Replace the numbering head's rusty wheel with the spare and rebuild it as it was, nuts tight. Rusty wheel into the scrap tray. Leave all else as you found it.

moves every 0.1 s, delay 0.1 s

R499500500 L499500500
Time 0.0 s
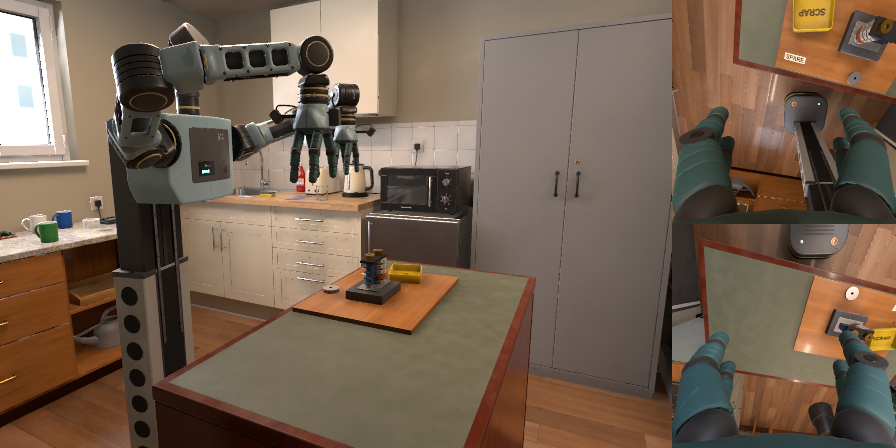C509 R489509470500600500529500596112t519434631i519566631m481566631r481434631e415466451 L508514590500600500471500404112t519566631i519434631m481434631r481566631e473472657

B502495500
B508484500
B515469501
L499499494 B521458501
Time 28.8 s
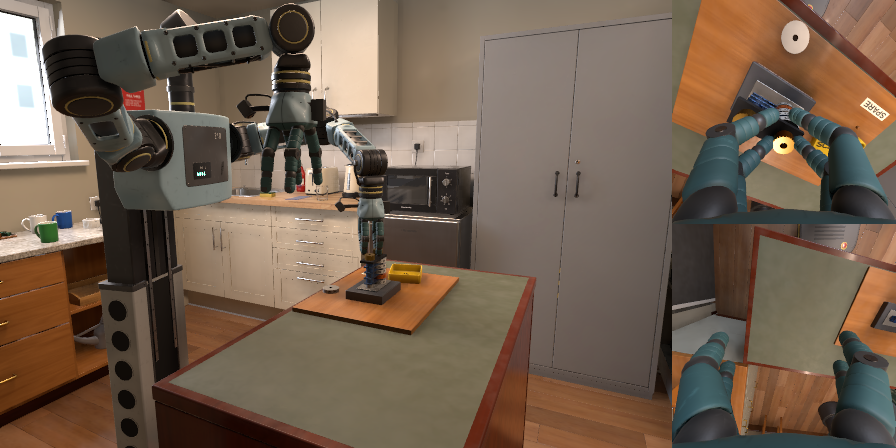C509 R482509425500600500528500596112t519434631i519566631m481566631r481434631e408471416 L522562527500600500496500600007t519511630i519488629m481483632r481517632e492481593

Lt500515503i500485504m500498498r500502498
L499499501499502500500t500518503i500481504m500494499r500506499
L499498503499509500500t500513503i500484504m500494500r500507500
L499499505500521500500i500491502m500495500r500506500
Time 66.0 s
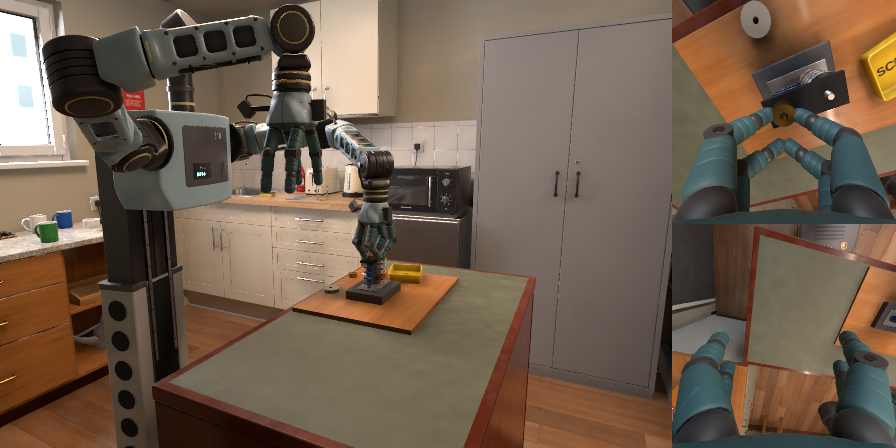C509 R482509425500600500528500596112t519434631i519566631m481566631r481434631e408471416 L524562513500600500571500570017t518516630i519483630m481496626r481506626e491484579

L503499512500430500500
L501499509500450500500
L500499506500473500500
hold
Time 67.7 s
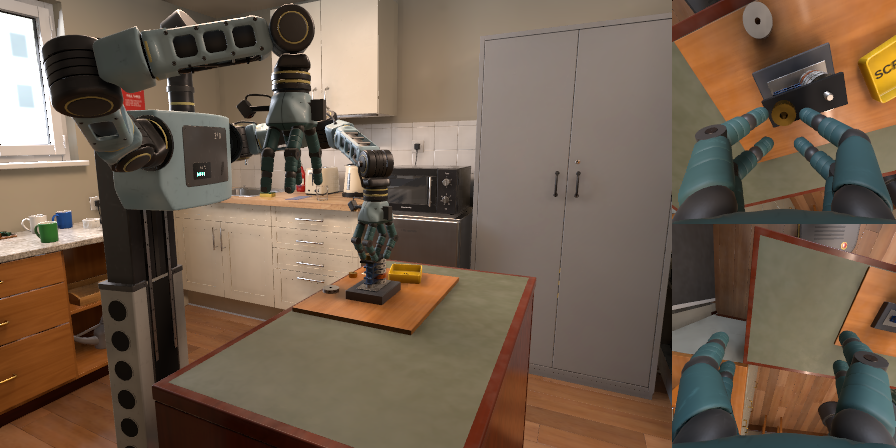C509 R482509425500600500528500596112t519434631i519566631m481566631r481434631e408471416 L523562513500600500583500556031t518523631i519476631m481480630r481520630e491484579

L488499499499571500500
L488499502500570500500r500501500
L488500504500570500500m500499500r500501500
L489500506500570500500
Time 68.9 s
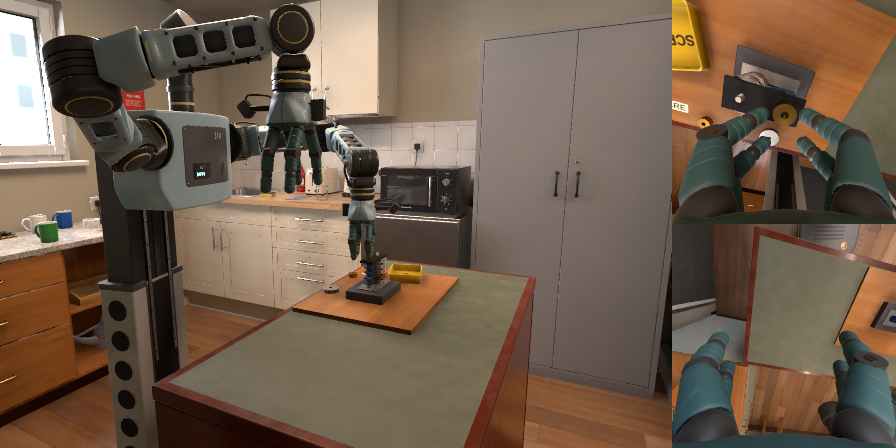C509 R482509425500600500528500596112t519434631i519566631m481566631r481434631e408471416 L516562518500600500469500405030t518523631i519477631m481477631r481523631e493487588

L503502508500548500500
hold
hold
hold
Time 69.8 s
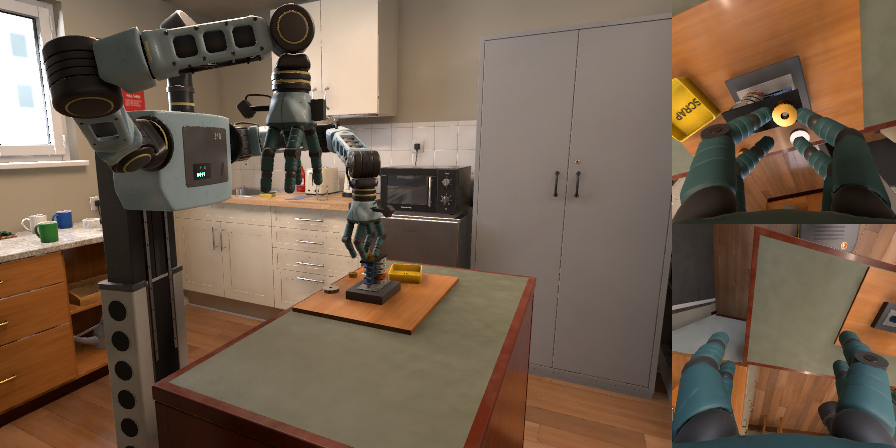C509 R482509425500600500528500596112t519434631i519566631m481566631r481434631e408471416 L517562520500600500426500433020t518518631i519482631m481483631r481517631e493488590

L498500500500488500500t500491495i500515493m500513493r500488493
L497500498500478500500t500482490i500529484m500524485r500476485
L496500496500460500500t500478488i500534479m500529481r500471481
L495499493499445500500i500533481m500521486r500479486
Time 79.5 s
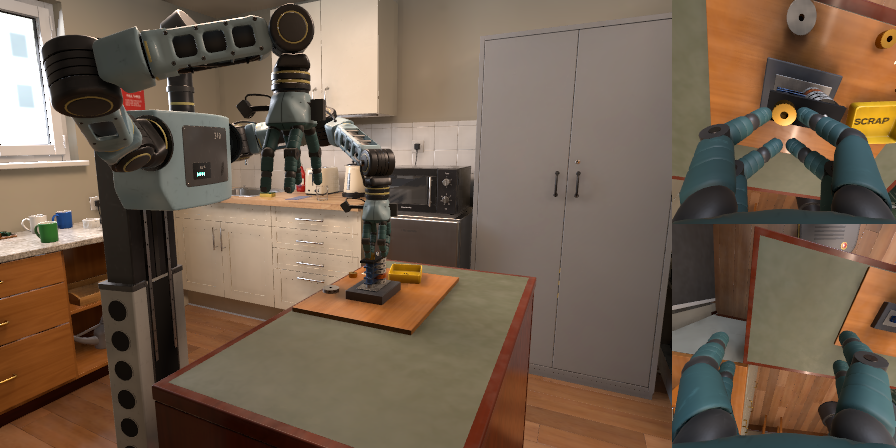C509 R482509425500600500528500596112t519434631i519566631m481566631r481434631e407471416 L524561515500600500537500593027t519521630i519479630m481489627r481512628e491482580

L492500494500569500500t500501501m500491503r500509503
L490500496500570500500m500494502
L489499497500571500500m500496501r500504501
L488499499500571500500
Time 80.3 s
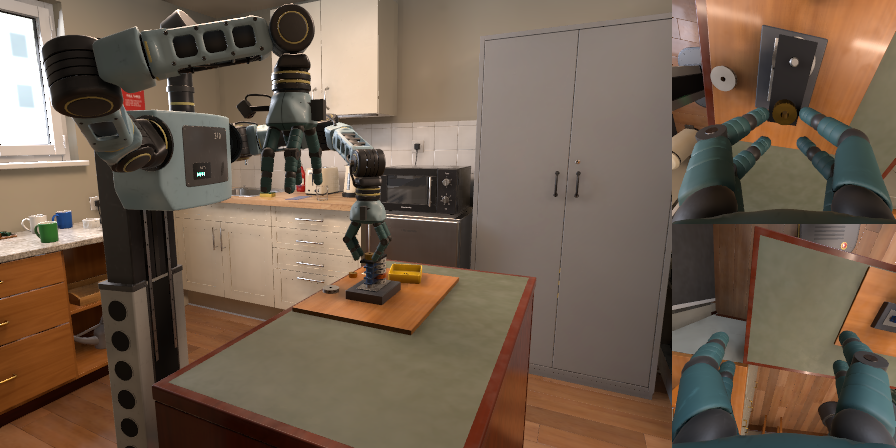C509 R482509425500600500528500596112t519434631i519566631m481566631r481434631e408471416 L518561512500600500590500457031t519523631i519477631m481477631r481523631e492486581

L492499510500570500500
L494500512500570500500
L496500512500570500500
L498499512500571500500
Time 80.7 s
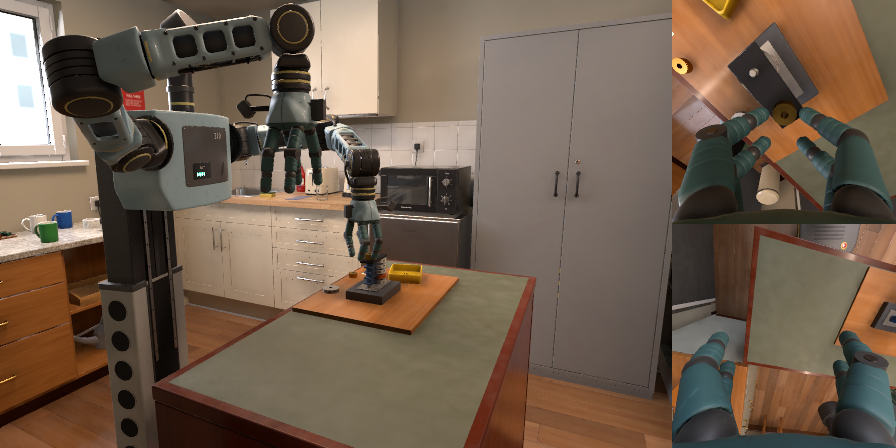C509 R482509425500600500528500596112t519434631i519566631m481566631r481434631e408471416 L516561515500600500530500405031t519523631i519477631m481477631r481523631e492486585

L500500512500571500500
L502500512500570500500
L504501511500566500500
L503501508500547500500
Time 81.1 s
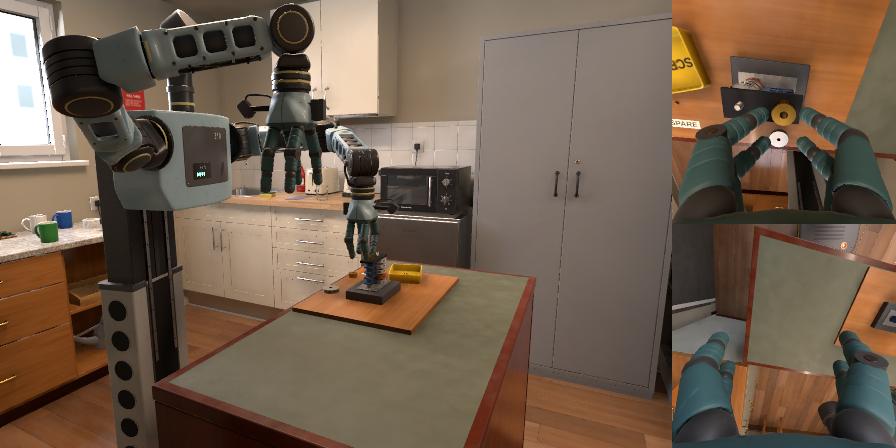C509 R482509425500600500528500596112t519434631i519566631m481566631r481434631e408471416 L516561519500600500451500413031t519523631i519477631m481477631r481523631e493488589

L501501505500526500500
L500500502
hold
hold
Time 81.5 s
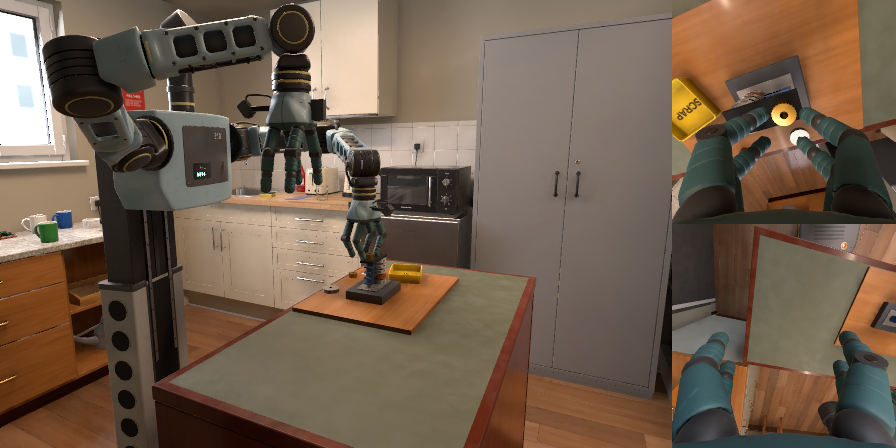C509 R482509425500600500528500596112t519434631i519566631m481566631r481434631e408471416 L517562520500600500425500433031t519523631i519477631m481477631r481523631e493489591

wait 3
L499500502
hold
L499501501
L499500501
Le500498497
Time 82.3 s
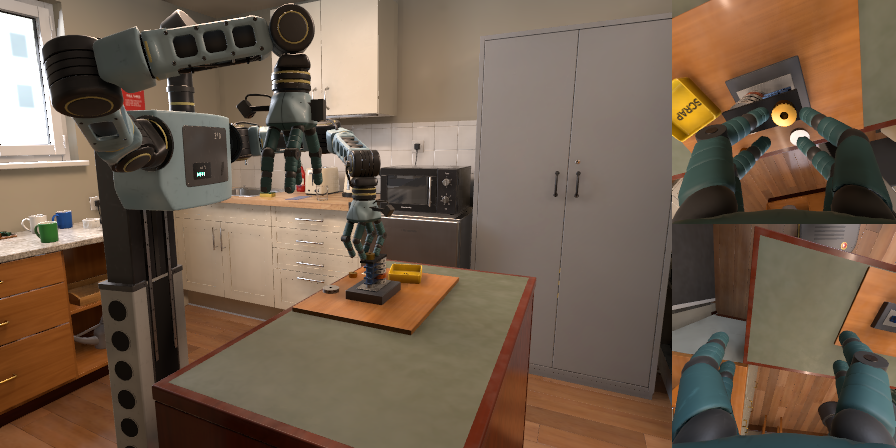C509 R482509425500600500528500596112t519434631i519566631m481566631r481434631e408471416 L517562520500600500426500433031t519523631i519477631m481477631r481523631e493489591

hold
hold
L499500502500499500500t500488500i500511500m500511500r500489500
hold
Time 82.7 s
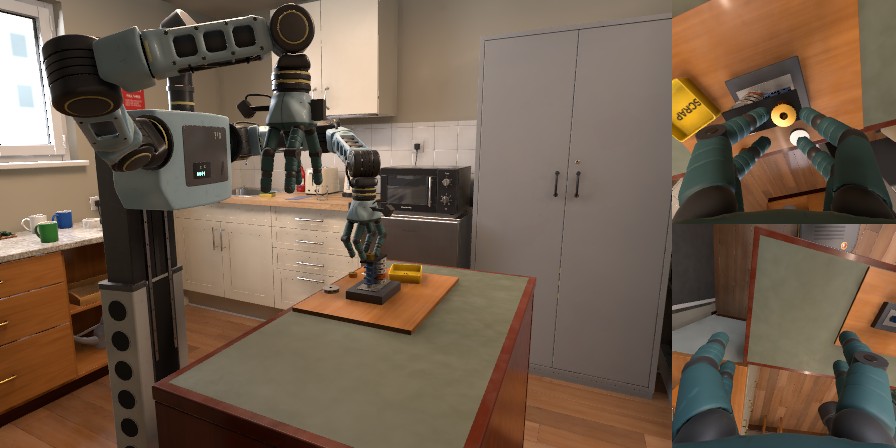C509 R482509425500600500528500596112t519434631i519566631m481566631r481434631e407471416 L517562520500600500426500433030t519523631i519477631m481477631r481523631e493488590

L499500501500498500500t500489500i500511500m500511500r500489500
L499499501500496500500t500496498i500506498m500505498r500495498
L498500500500488500500t500487493i500521490m500516491r500484491
L498500499500478500500t500478487i500533480m500527482r500473482
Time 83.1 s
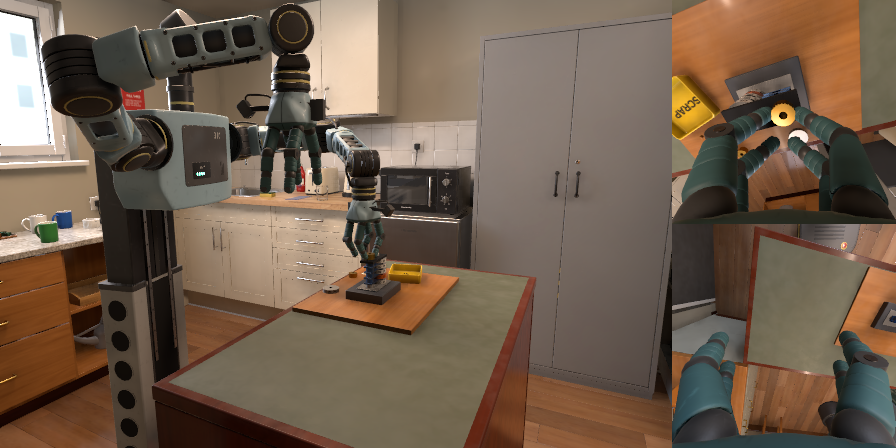C509 R482509425500600500528500596112t519434631i519566631m481566631r481434631e408471416 L517562520500600500428500431019t519517632i519482632m481488630r481511630e493488590

L496500496499460500500t500476487i500534479m500526482r500474482
L495499493499445500500t500474487i500536479m500524485r500476485
L496499491500434500500i500535479r500477485
L498499490500430500500e499496485
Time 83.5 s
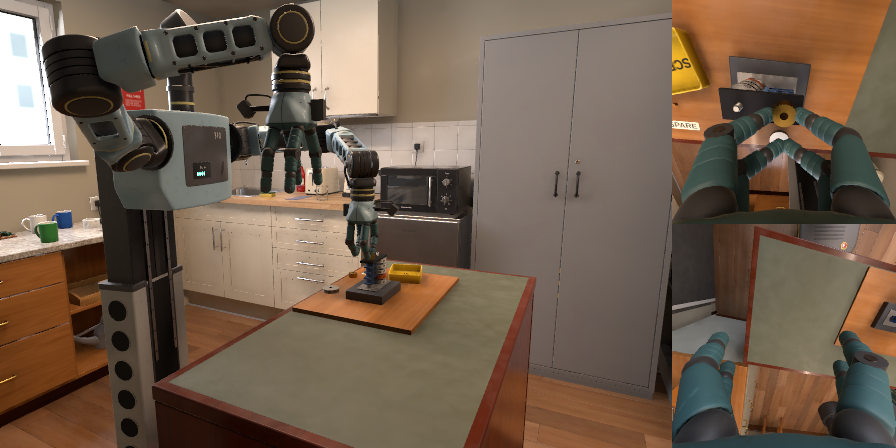C509 R482509425500600500528500596112t519434631i519566631m481566631r481434631e408471416 L516562518500600500468500405016t519516630i519484631m481495626r481505626e493488589

L501499490500428500500m500523485
L503498491500428499500
L505499492500428499500
L507499493500429500500
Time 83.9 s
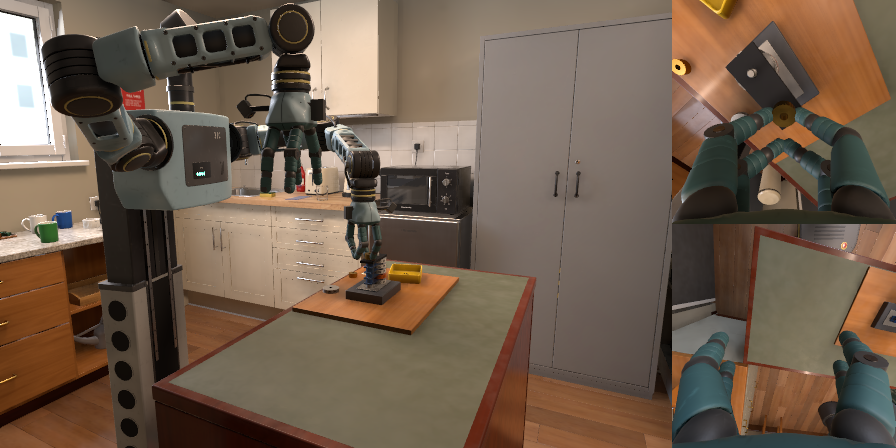C509 R482509425500600500528500596112t519434631i519566631m481566631r481434631e408471416 L516562514500600501557501418016t519516630i519484631m481495627r481505626e492487584

L508499495499429500500
L509498497499429499500
L510499499500428499500e498497489
L510499502500428500500e498495491
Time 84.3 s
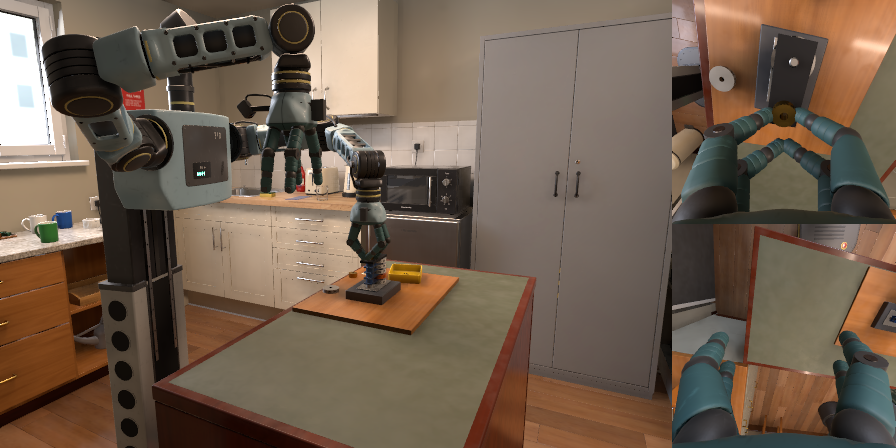C509 R482509425500600500528500596112t519434631i519566631m481566631r481434631e408471416 L519562512500600500597500477016t519516630i519484631m481495627r481505626e492486581

L510498504500429500500
L509498506500429500500
L508499508500429500500
L506499510500428500500
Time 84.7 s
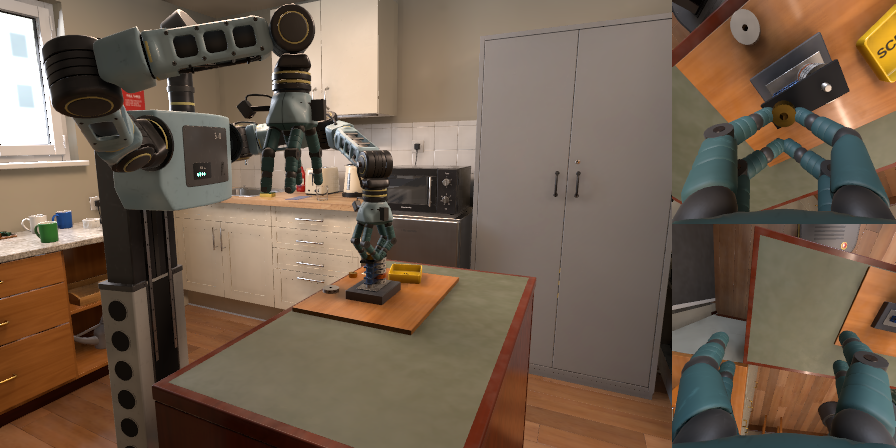C509 R482509425500600500528500596112t519434631i519566631m481566631r481434631e408471416 L523562512500600500582500557016t519516630i519484631m481495627r481505626e491485579

L504498511500428499500
L502498512501432500500
L501499509500452500500
L500499505500474500500
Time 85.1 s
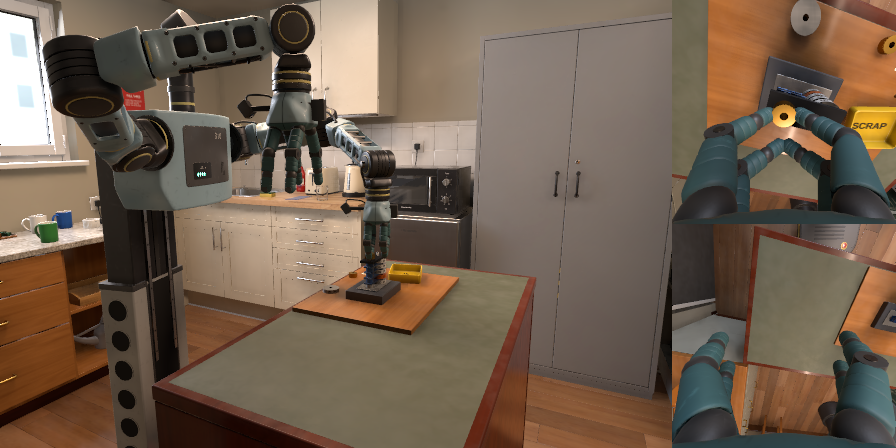C509 R482509425500600500528500596112t519434631i519566631m481566631r481434631e407471416 L525562516500600500515500599016t519516630i519484631m481495627r481505626e491483581

hold
hold
L499499501
hold
L499498501500501500500t500487495i500520491m500512493r500488493
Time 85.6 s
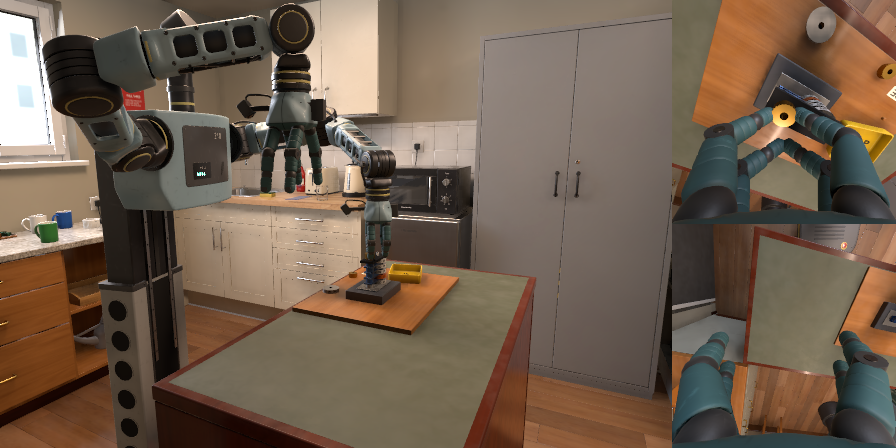C509 R482509425500600500528500596112t519434631i519566631m481566631r481434631e408471416 L525562516500600500501500600016t519516630i519484631m481495627r481505626e491482581

L499498501500502500500t499500500i500499500m500501500r500501500
L499498500500509500500t500502500i500498500m500498500r500502500
L498498498500521500500t500504500i500496500m500496500r500504500
L497499495500537500500t500506500i500494500m500490502r500509502
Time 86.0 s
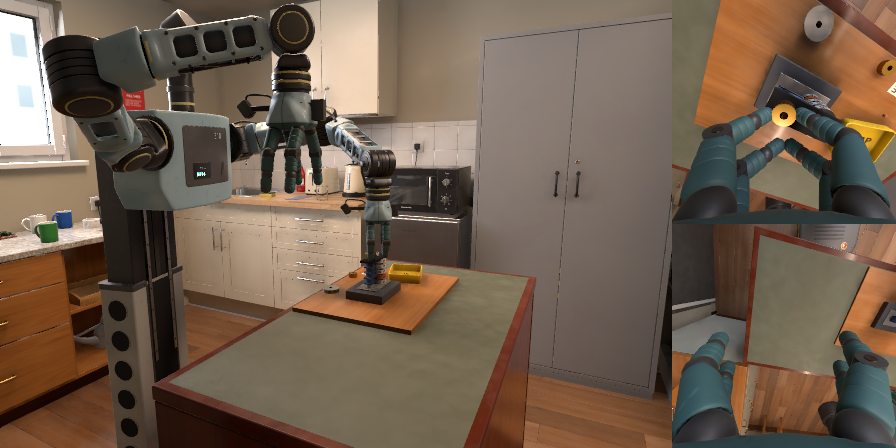C509 R482509425500600500528500596112t519434631i519566631m481566631r481434631e408471416 L525562516500600500507500600021t519518631i519481631m481493627r481508627e491482581

L496499493500552500500t500507500i500494500m500488503r500512503
L494500493500563500500t500503500i500497500m500488503r500512503
L492500493500568500500m500491502r500509502
L491500495500570500500m500494501
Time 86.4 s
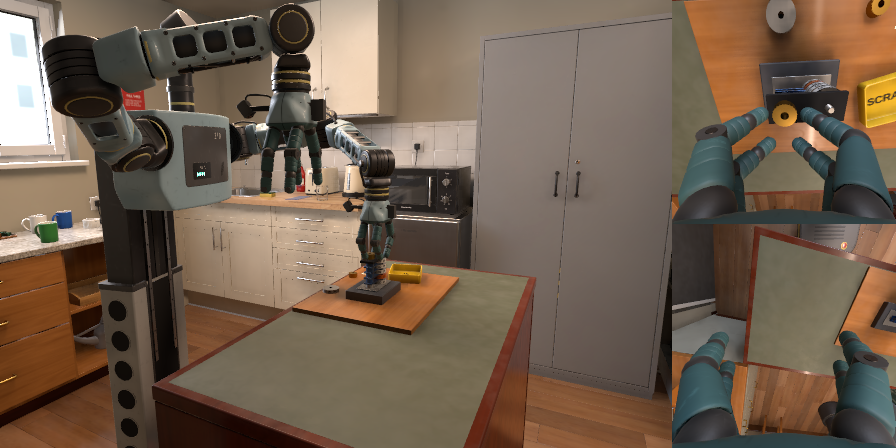C509 R482509425500600500528500596112t519434631i519566631m481566631r481434631e408471416 L524562513500600500570500572032t519524631i519476631m481481630r481520630e491485580

L489499496500570500500m500496501r500503501
L488499498500570500500r500502501
L488499500500570500500e500501504
L489499503500570500500e501502505
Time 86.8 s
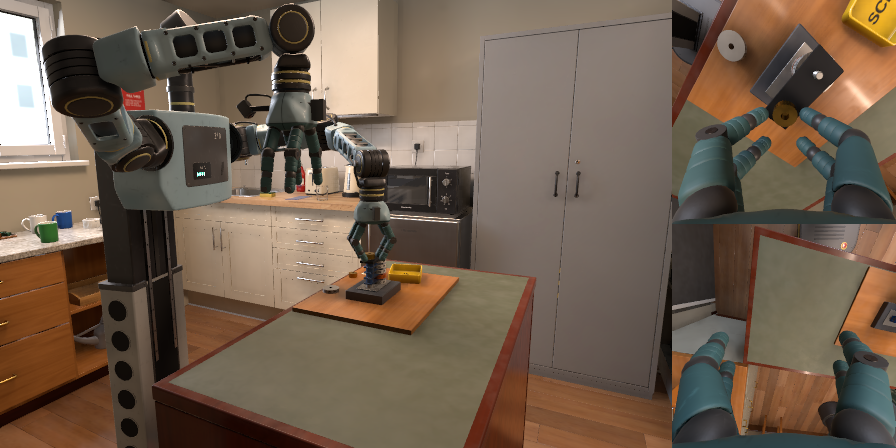C509 R482509425500600500528500596112t519434631i519566631m481566631r481434631e408471416 L520562512500600500600500508032t519524631i519476631m481477631r481523631e492486580

L489499505500571500500e501501507
L489500507500571500500e501501509
L491500509500571500500
L493500511500570500500
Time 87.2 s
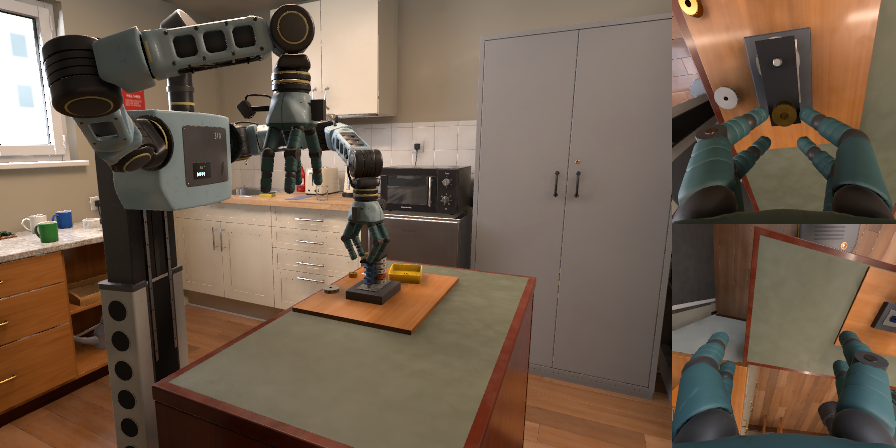C509 R482509425500600500528500596112t519434631i519566631m481566631r481434631e408471416 L517562513500600500573500432032t519524631i519476631m481477631r481523631e492486582

L495499511500570501500
L497499512500570501500
L499499512500570500500
L501500513500570500500
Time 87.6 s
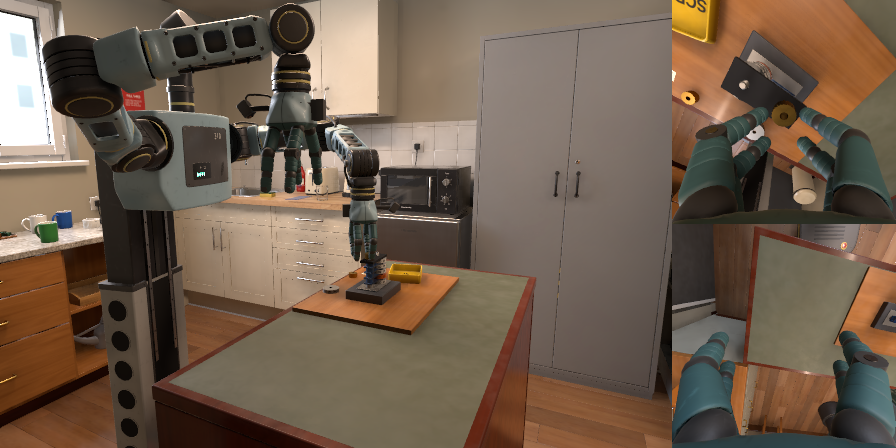C509 R482509425500600500528500596112t519434631i519566631m481566631r481434631e408471416 L516562516500600500500500400032t519524631i519476631m481477631r481523631e493487586

L503500512500570500500
L504500510500558500500
L502500506500537500500
hold
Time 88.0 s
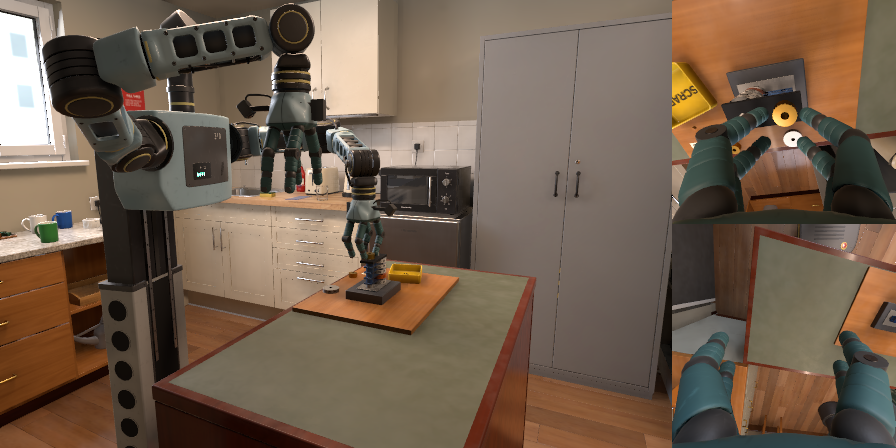C509 R482509425500600500528500596112t519434631i519566631m481566631r481434631e408471416 L517562520500600500431500427032t519524631i519476631m481477631r481523631e493488590

hold
hold
hold
L499500501500499500500t500489500i500512500m500512500r500488500
L499500501500498500500
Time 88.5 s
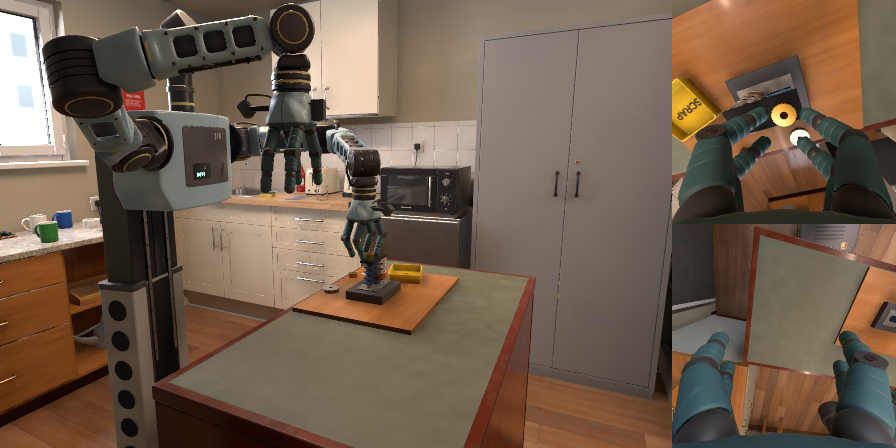C509 R482509425500600500528500596112t519434631i519566631m481566631r481434631e408471416 L517562520500600500426500433029t519522631i519478631m481478631r481522631e493489591

Lt500489500i500512500m500511500r500489500
L499499501499496500500t500496498i500509497m500507497r500492497
L498500500499488500500t500486493i500523489m500518490r500482490
L498500499500477500500t500478487i500535478m500528481r500472480e500498495
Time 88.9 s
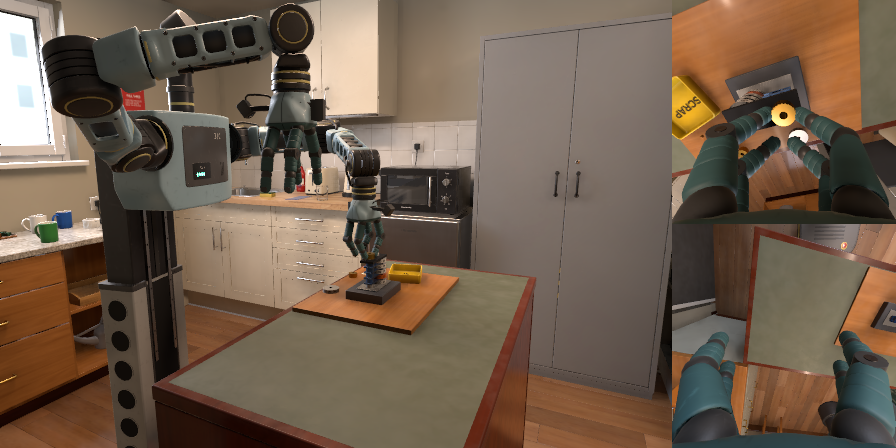C509 R482509425500600500528500596112t519434631i519566631m481566631r481434631e408471416 L517562520500600500429500429018t519517631i519483632m481492629r481508629e493489591

L496500496500460500500
L495499493500445500500t500474488i500536478m500524484r500476484
L496499491500434500500t500474488
L498498490500430500500e499496485
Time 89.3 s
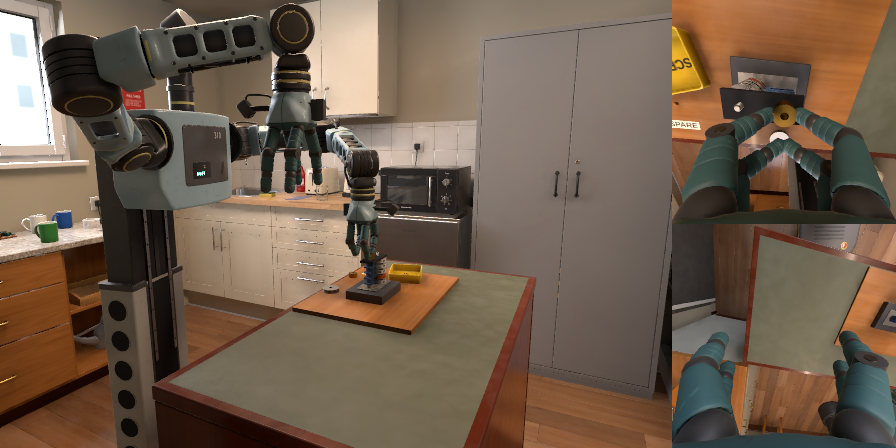C509 R482509425500600500528500596112t519434631i519566631m481566631r481434631e408471416 L516562518500600500468500405016t519517630i519484631m481495627r481505626e493488589

L501499490500429500500t500475488e498494485
L503499490500429499500e498496485
L505499492500428499500e498498487
L507499493500428499500e498499487
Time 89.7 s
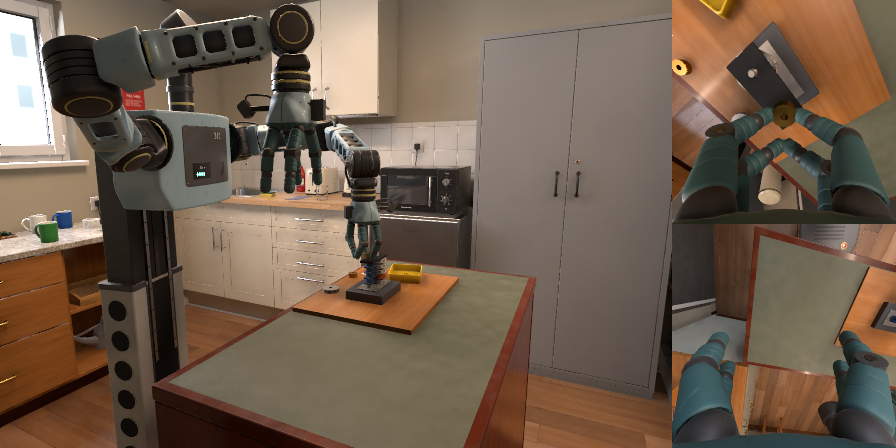C509 R482509425500600500528500596112t519434631i519566631m481566631r481434631e408471416 L516562514500600501557501418016t519516630i519484631m481495627r481505627e492486584

L509499495499428500500
L510498497499429500500
L510498499500429499500
L511499501500429499500
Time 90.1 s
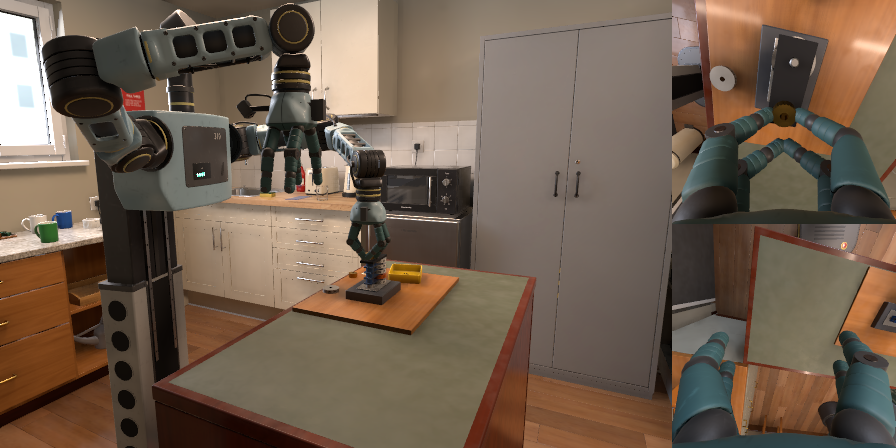C509 R482509425500600500528500596112t519434631i519566631m481566631r481434631e408471416 L519562512499600500597501477016t519516630i519484631m481495627r481505627e492486581

L510499504500429499500
L510499506500429500500
L508499508500428500500
L507499510500428500500
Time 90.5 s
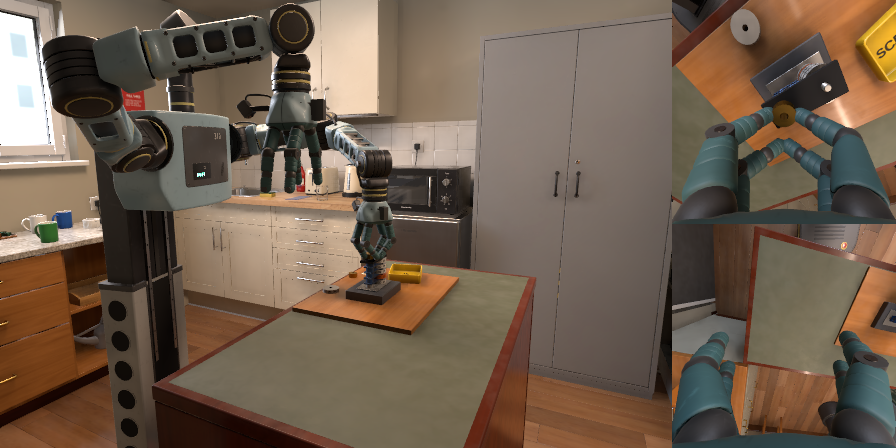C509 R482509425500600500528500596112t519434631i519566631m481566631r481434631e408471416 L523562512500600500582500557016t519516630i519484631m481495627r481505627e491485580

L505499512500428500500e499491502
L503498512500433500500
L501499509500452500500
hold
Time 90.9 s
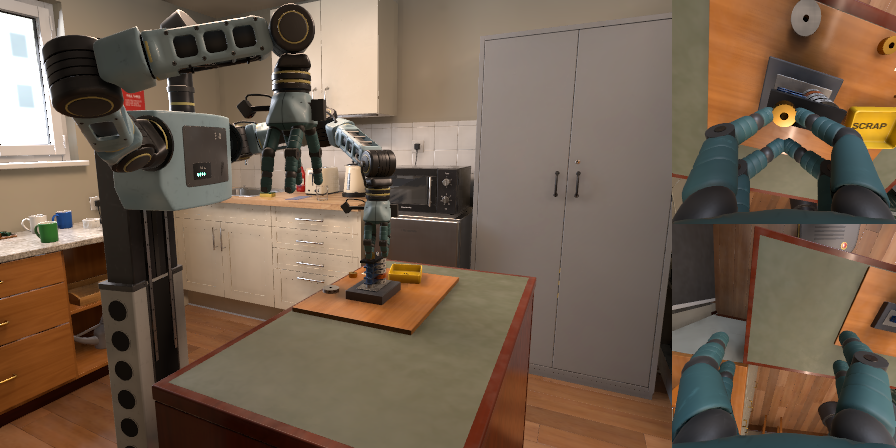C509 R482509425500600500528500596112t519434631i519566631m481566631r481434631e408471416 L525562516500600500509500600016t519516630i519484631m481495627r481505627e491482581

hold
L499499502500498500500
hold
hold
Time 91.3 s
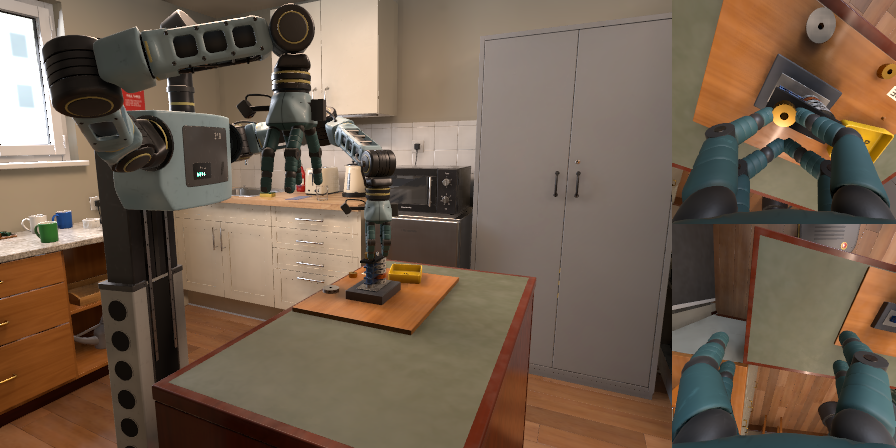C509 R482509425500600500528500596112t519434631i519566631m481566631r481434631e408471416 L525562516500600500501500600016t519516630i519484631m481495627r481505627e491482581

hold
L499499501500501500500t500487495i500520491m500513493r500487493
L499499501500504500500t500501500i500501500m500501500r500501500
L499499499500515500500t500502500i500498500m500498500r500502500
L498499497500528500500t500504500i500496500m500496500r500504500
L497499494500545500500t500506500i500494499m500490501r500509501
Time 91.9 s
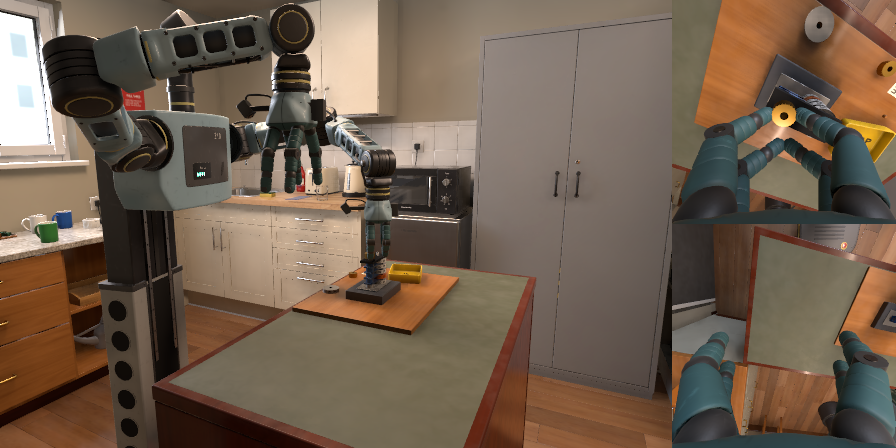C509 R482509425500600500528500596112t519434631i519566631m481566631r481434631e408471416 L525562516500600500506500600020t519518631i519482632m481494627r481507627e491482581

L495499492500558500500t500507500m500488502r500512502
L493499493500567499500t500503501m500488503r500512503
L491500493500570500500i500499500m500491502
L490500495500570500500m500494502r500506502
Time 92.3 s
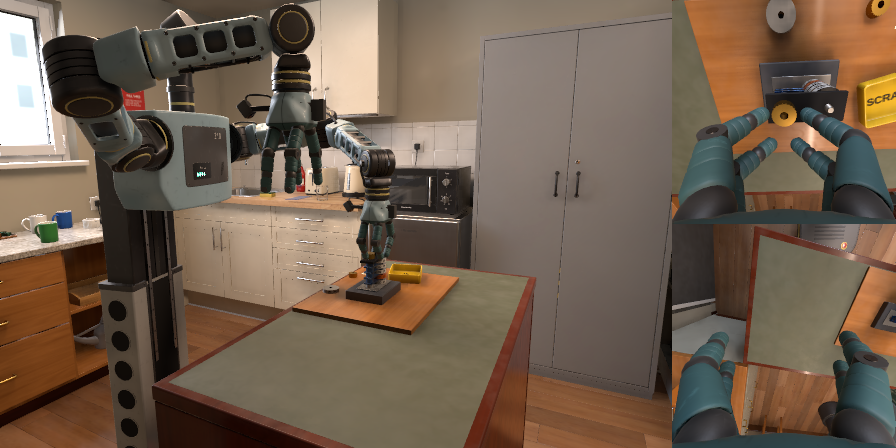C509 R482509425500600500528500596112t519434631i519566631m481566631r481434631e408471416 L524562513500600500562500579032t519525631i519477631m481483629r481517629e491484580

L489499497500570500500t500499500
L488499499500570500500m500498501
L488499501499571500500
L488500504499570500500
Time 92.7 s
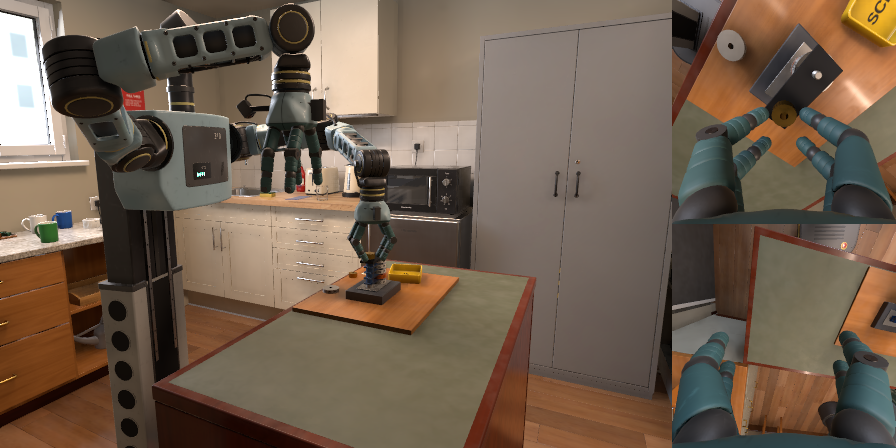C509 R482509425500600500528500596112t519434631i519566631m481566631r481434631e408471416 L520562512500600500600500498031t519524631i519477631m481478631r481523631e492486580

L489500506500570500500
L490500509500570500500e501500510
L492499510500571500500
L494499511500571500500
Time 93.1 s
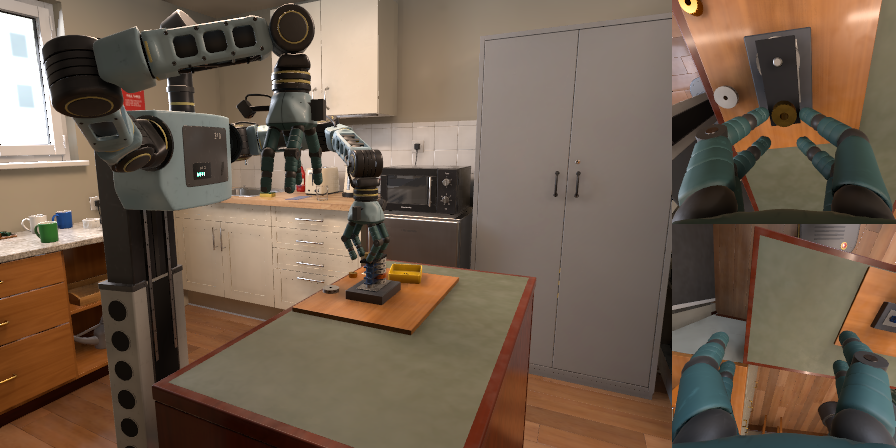C509 R482509425500600500528500596112t519434631i519566631m481566631r481434631e408471416 L517562513500600500574500432031t519523631i519477631m481477631r481523631e492487583

L495499512500570500500
L497500512500570500500
L500500513500570500500
L503500512500570500500
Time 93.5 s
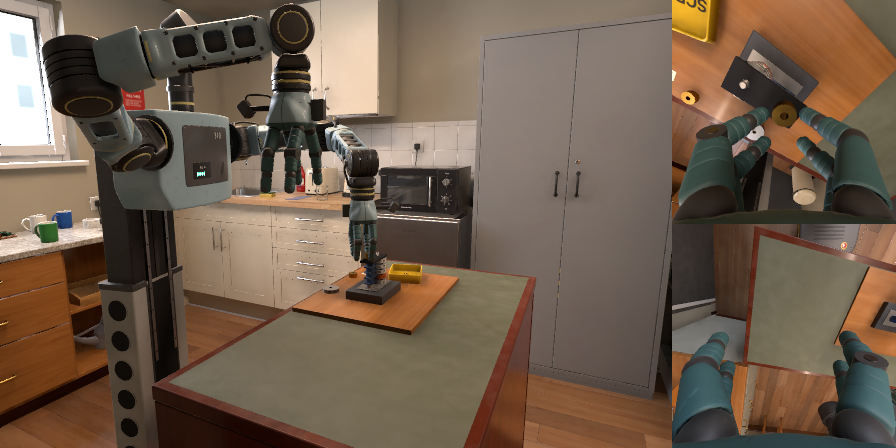C509 R482509425500600500528500596112t519434631i519566631m481566631r481434631e408471416 L516562517500600500500500400031t519523631i519477631m481477631r481523631e493487587

L505499511500567500500
L503499508500548500500
hold
hold
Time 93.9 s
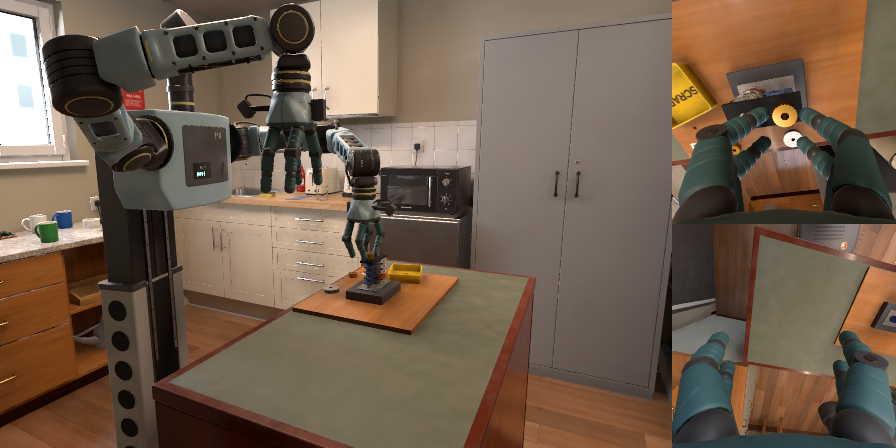C509 R482509425500600500528500596112t519434631i519566631m481566631r481434631e408471416 L517562520500600500431500428031t519523631i519477631m481477631r481523631e493489591

hold
hold
L500500501t500494500i500505500m500506500r500495500
L500500501500499500500t500488500i500511500m500512500r500488500
L499500501500498500500t500488500i500511500
